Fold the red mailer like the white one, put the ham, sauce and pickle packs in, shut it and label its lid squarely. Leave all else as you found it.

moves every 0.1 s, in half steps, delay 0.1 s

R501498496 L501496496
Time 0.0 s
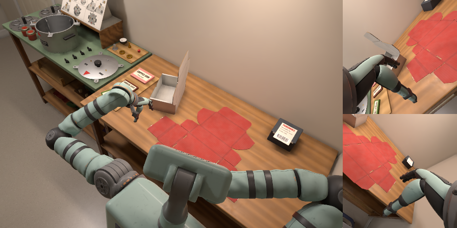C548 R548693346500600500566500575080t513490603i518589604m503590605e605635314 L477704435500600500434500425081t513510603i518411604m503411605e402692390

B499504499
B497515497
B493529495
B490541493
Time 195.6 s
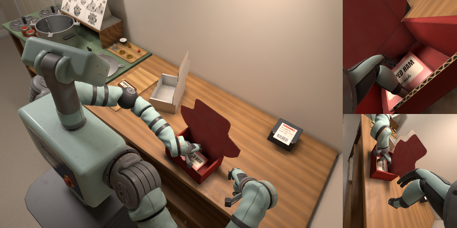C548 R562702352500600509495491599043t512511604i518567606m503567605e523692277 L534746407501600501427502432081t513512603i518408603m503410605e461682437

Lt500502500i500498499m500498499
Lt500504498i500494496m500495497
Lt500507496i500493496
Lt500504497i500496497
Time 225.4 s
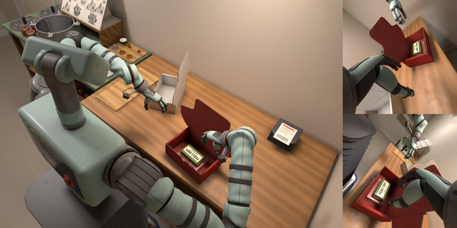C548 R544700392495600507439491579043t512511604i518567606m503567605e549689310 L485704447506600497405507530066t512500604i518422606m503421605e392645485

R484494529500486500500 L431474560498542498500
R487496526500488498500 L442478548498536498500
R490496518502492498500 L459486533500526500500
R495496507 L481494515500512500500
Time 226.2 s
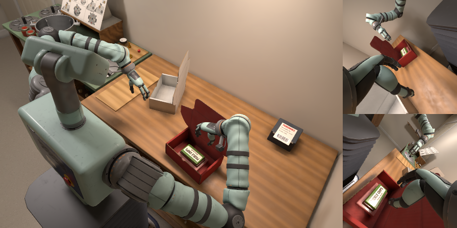C548 R540699399495600506431492571043t512511604i518567606m503567605e551689318 L470699460507600495419509559066t512500604i518422606m503421605e378644483

R498496500 B499499499
B495492495
B487481488
B478469481
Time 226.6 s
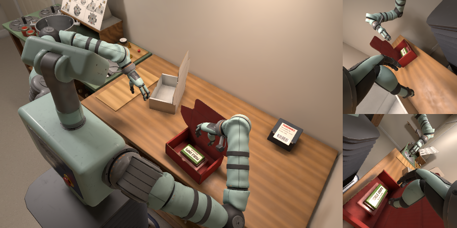C548 R541699397495600506431493572043t512511604i518567606m503567605e551689311 L471700459507600494420509559066t512500604i518422606m503421605e382644480

B473461477
L504490480 B471459475
B473462477
B479471482
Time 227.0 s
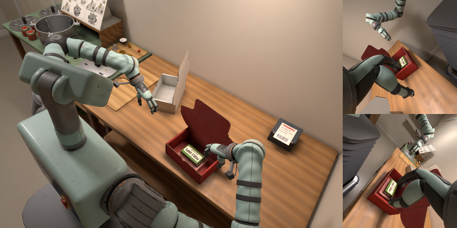C548 R549699366495600507437491577043t512511604i518567606m503567605e552689282 L484698432507600495425508565066t512500604i518422606m503421605e395644462

B488483490
hold
hold
hold
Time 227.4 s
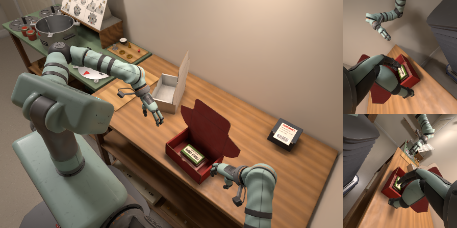C548 R550699357495600507439492579043t512511604i518567606m503567605e552689276 L487699425507600494426509567066t512500604i518422606m503421605e398644458

hold
hold
hold
hold
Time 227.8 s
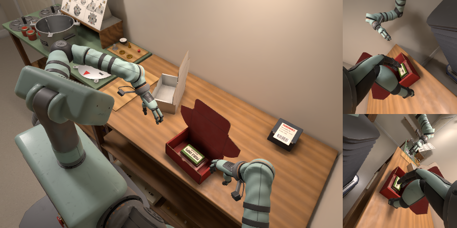C548 R550699358495600507439492579043t512511604i518567606m503567605e552689275 L487699426507600494426509567066t512500604i518422606m503421605e398644458

hold
hold
R502494513500490498500 L507494505502510498500t500494500i500504500m500505500
R506488520501480496500 L519488506504520499500i500510500m500511500
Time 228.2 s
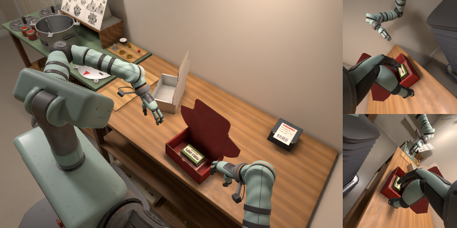C548 R550699357495600507439492579043t512511604i518567606m503567605e552689275 L487699425506600494426509567066t512500604i518422606m503421605e398644458

R513486529503472494500 L531486508505528497500t500494500i500510500
R517484540503464493500 L540484512507534497500t500494500i500504500m500505500
R517482546503460493500 L546482515509538496500t500495500i500503500m500502500
R517480550503458493500 L546482515509542496500t500498500
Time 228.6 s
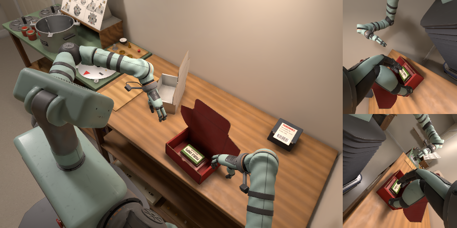C548 R553697364497600507423493564043t512511604i518567606m503567605e556685286 L494697428507600496442507581050t513493604i518431606m503431605e408646459

R517480550504458491500 L546480515509542496500t500494500i500505499m500503499
R519480551504458491500 L549480518509542496500t500498500i500501500m500501500
R524482556504458491500 L557482521509542496500i500499500
R530486563504460491500e496460601 L564486527509540496500
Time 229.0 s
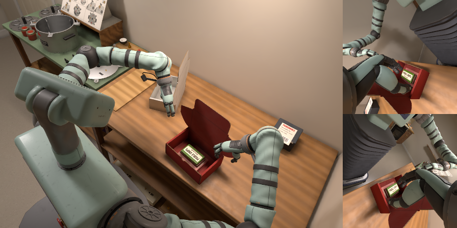C548 R558693378501600510405498531043t512511604i518567606m503567605e561675308 L507693433510599500476502597042t513488604i518434605m503433605e430648456

R541496571502470492500e485462607 L573498535507528497500e604524459
R545510574501484494500 L574512541504514499500e604542449
R532528555 L553532531502502498500e574548455
R517540530502506498500 L529544516502494498500e543546470
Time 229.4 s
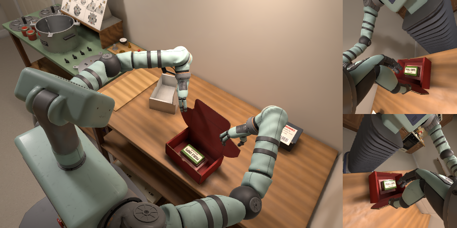C548 R568694394502599511401501511043t512511604i518567606m503567605e556668329 L523694441512599501494500600044t513489604i518432605m503433605e450655447

R504544511502510498500 L509546504502490498500
R498542500502510498500 L498542498500490498500
R496524497 L496524497500494498500
hold
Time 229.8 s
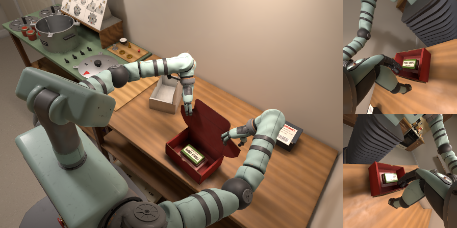C548 R569704396503599512401501517043t512511604i518567606m503567605e554674330 L526704442512599501489500599044t513489604i518432605m503433605e451662446

R498498498500502500500
hold
hold
hold
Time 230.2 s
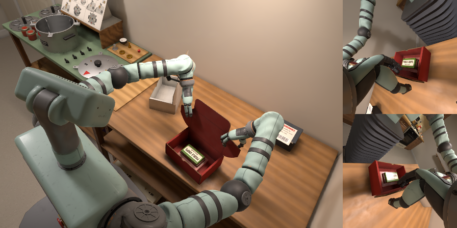C548 R569704396503599512402501518043t512511604i518567606m503567605e554674330 L526704442513599502488500599044t513489604i518432605m503433605e450662446

L496496497
R497496495 L495496495
hold
hold
hold
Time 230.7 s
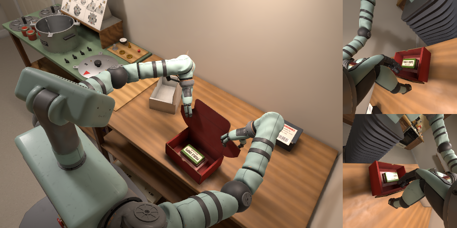C548 R569704396503599512402501518043t512511604i518567606m503567605e554674329 L525704442513599502488500599044t513489604i518432605m503433605e450662446

R496498499504522503500t500505501i500495500m500495500 L498498498498476498500t500495500i500505500m500505500
R494500499505546505500 L498500498495454495500
R493498495507552505500t500505500i500495500m500495500 L493498497493450493500i500505500m500505500
R492496490507550503500t501500500i500494500m500495500 L489496494493450493500t500501500i500505500m500505500
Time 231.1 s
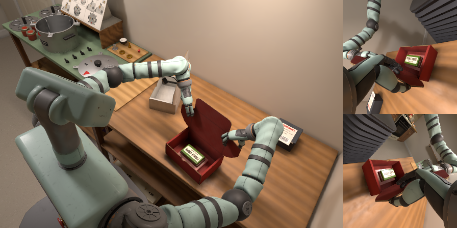C548 R569704396504599514410497544036t512515605i518563606m503564605e555681322 L525705442515599503462503592036t512485604i518437605m503436606e441665450

R490496488505546505500t501499500i500494500 L487496491493452495500i500505500m500506500
R490496488505544505500i500494500m500494500 L485496491495456495500i500505500
R488498487505542505500i500494500e487540461 L486496489495458495500i500505500m500507499
R484498487505540505500i500494500m500493499 L486498487495460495500i500505500m500508498
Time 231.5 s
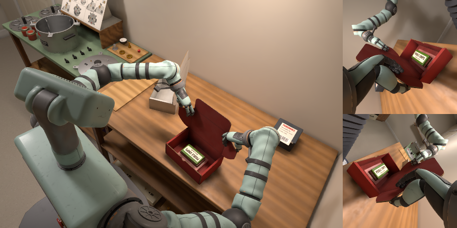C548 R566704394506598517430492571033t511514605i518555606m504563607e553690311 L523704439518598504433509574034t510487604i518443605m504437607e429666455

R482498488506534503500i500494500m499492499 L487498483494466497500i500505500
R480498490504526503500i500494500m499492499 L488498479496474497500i500506500m499508499
R477498493502516502500i500494500m499491499 L490498478498484498500i500506500m499507499
R474498495i500493500m500491499 L492498478i500506500m499507499
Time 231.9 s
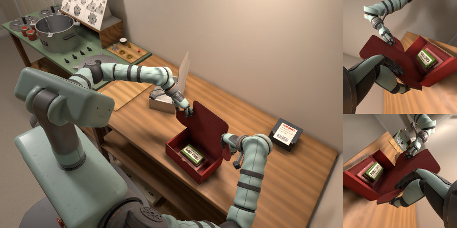C548 R563704392507598518445489583029t510513605i518549606m504560607e552694306 L521704436519598505421512560030t510488604i518449606m504440606e424666456

R476498499500498500500i500493500m500491499 L496498477500500500500i500506500m500507499
R477498504498494500500m500492499 L503496476502506500500i500506500m500507499
R476498508498490500500m500493499 L507496475502510502500i500505499m500506499
R478498510500488500500m500493499 L509498477502512502500i500504499m500505500
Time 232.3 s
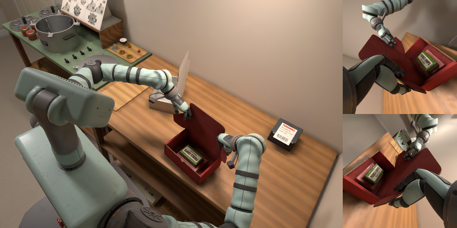C548 R558704393507598518444489582022t511511605i517541605m503550606e551696305 L521704431519598506422511561025t510490604i518455606m503449605e424666456

R483498513500486500500m500494500 L512498482500512500500m500505500
R487496512498486498500t502506500i500499500m500499500 L511498486500512500500m500505500
R491496506t502515499i500495498m500499499 L506496491m500505500
R493496503t503523496i499490495m500497497 L501496494t502491500i500501500m500500499
